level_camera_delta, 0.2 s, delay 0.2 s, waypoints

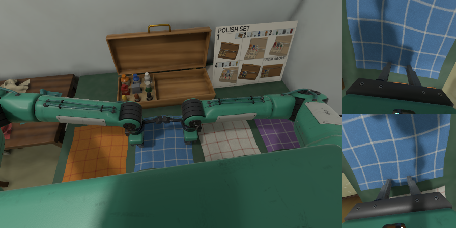R 73 616 261, 0 100 1, -6 -1 100, 45. L -132 617 248, -1 100 -1, 7 -1 -100, 44. Base. Head -8 58. Camera 1413, 0 85 53, 100 0 0

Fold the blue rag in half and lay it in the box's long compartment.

R500503500499500500500 L500504500500499499500 B500500500 E499500
